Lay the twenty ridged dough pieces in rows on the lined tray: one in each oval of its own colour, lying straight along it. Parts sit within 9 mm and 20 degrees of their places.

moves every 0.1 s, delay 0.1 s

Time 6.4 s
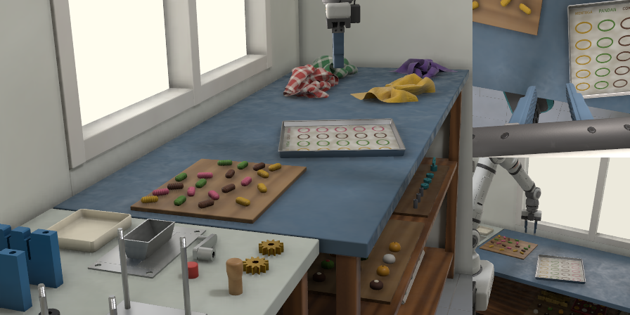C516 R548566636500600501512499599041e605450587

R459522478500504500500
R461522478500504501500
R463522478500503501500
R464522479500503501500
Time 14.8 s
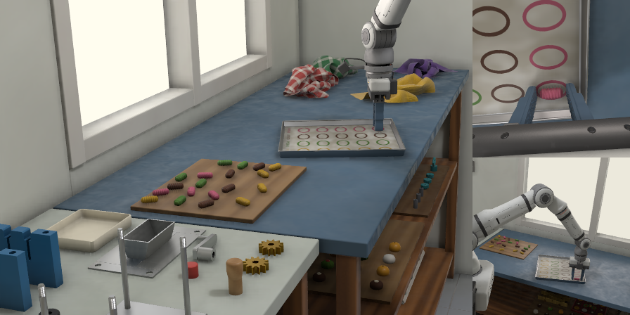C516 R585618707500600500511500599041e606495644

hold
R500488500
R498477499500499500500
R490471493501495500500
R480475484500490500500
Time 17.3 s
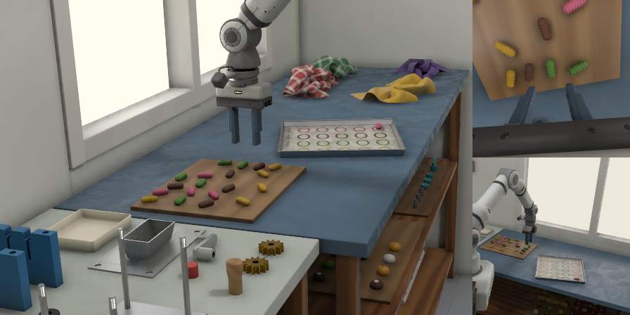C516 R498605636500600500411500546041e562487602

R456505466500482501500
R460507469500483500500
R469508477500485500500
R480508484500488501500
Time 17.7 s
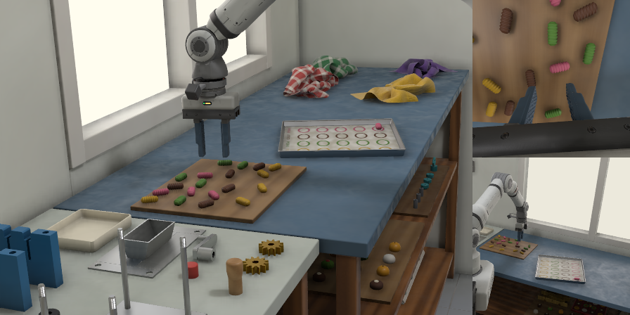C516 R481607622501600500403501524041e553495594

R491504493
hold
R500499500500500500500
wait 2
R500508500500498500500
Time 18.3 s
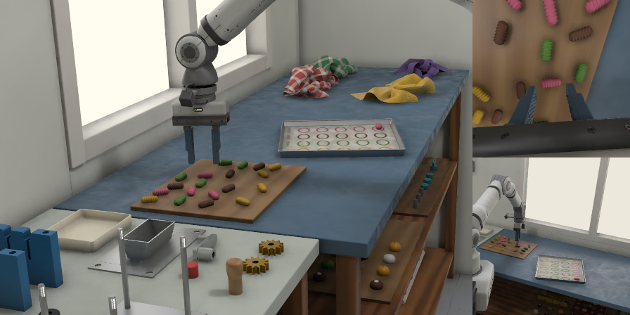C516 R478609619500600500401500515041e550499591

R501515500500496500500
R501519500
R501515500
R500510500
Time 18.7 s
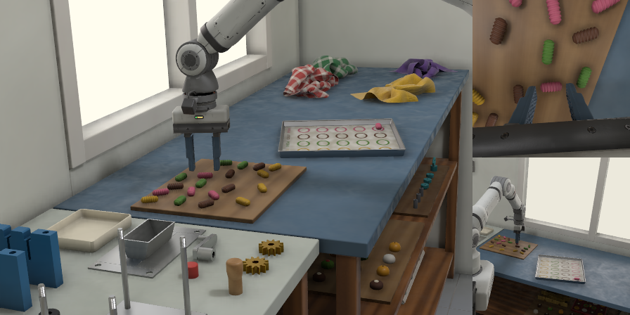C516 R478612619500600500401500512041e549501592

R500506500
hold
hold
R500500500500500500497
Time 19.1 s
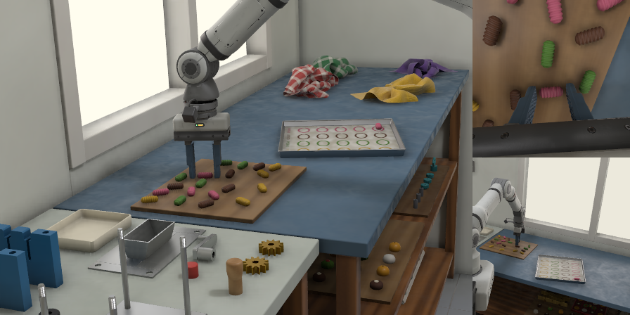C516 R478616619500600500401500512041e548503592

hold
hold
hold
R501499500500500500497
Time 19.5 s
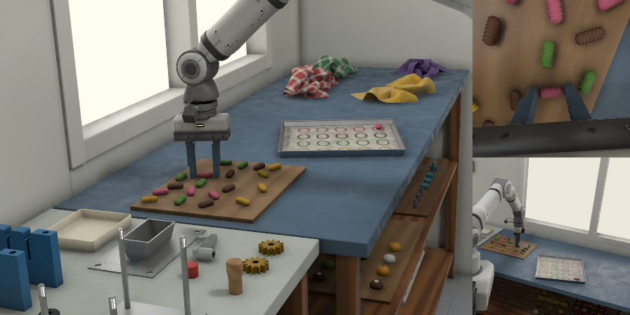C516 R478617619500600500401500512038e548504592

hold
R500500500500500500497
R500500500
hold
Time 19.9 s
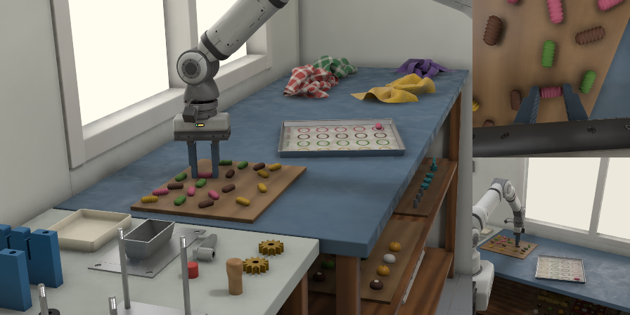C516 R478616619500600500401500512033e548503592

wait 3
R500490500
R502479501
R510474508500505500500
R520477517500511500500
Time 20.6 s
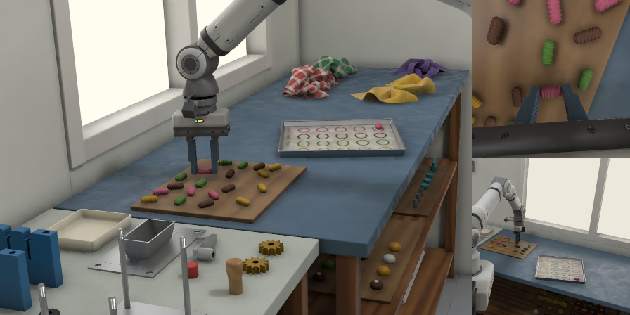C516 R478613619500600500401500512032e549501592

R531483529499516500500
R540487536500518500500
R545493540500520500500
R545496540500520500500
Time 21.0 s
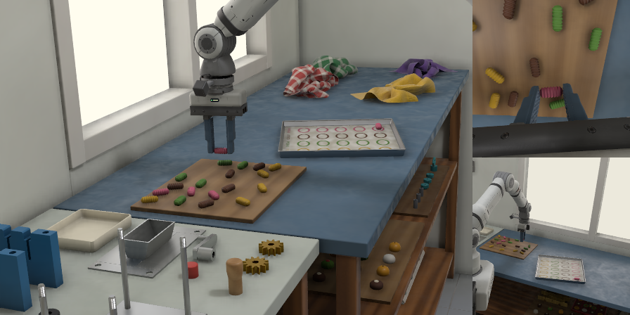C516 R489606629500600500405500531032e556492597

R546499540500520500500
R546500540500519500500
R546500540500519499500
R545500540500520499500
